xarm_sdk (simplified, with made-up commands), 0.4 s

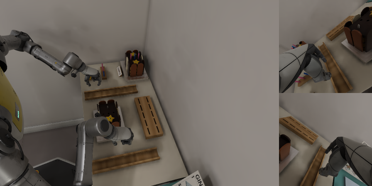R 509 -198 189, 0 0 -100, 98 -21 0, 38, tips 12 13 134, 16 88 135, 7 47 80, -11 43 71. L 509 290 123, -1 -1 -100, -97 25 0, 25, tips 14 -22 134, 16 -80 136, 7 -47 80, -10 -43 72. Base. Camera 314 -623 1105, 34 56 -75, 90 -44 8
right.set_servo_cartesian([508.6, -198.0, 188.9, 179.9, -0.1, 78.1])
right.set_gripper_position(312)
right.move_thumb(12.5, 13.4, 134.2)
right.move_index(16.2, 88.3, 135.1)
right.move_middle(7.0, 47.0, 80.3)
right.move_ring(-11.0, 43.5, 71.0)
left.set_servo_cartesian([508.7, 290.0, 123.2, 179.8, -0.5, -104.5])
left.set_gripper_position(204)
left.move_thumb(13.9, -22.2, 133.6)
left.move_index(16.3, -79.7, 135.8)
left.move_middle(7.1, -46.9, 79.8)
left.move_ring(-10.4, -43.5, 71.5)
base.move(0.0, 0.0, 0.0)

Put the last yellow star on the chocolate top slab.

right.set_servo_cartesian([508.6, -197.8, 189.0, 179.8, -0.1, 78.1])
right.move_thumb(12.7, 13.3, 134.2)
right.move_index(16.3, 88.8, 135.1)
right.move_middle(6.2, 47.0, 79.8)
right.move_ring(-11.0, 43.7, 71.1)
left.set_servo_cartesian([510.3, 382.3, 85.3, 179.6, -0.1, -99.5])
left.set_gripper_position(208)
left.move_thumb(14.3, -22.6, 133.7)
left.move_index(16.3, -79.5, 135.8)
left.move_middle(7.1, -47.8, 79.2)
left.move_ring(-10.4, -43.2, 70.8)
base.move(-0.1, -0.1, 0.0)
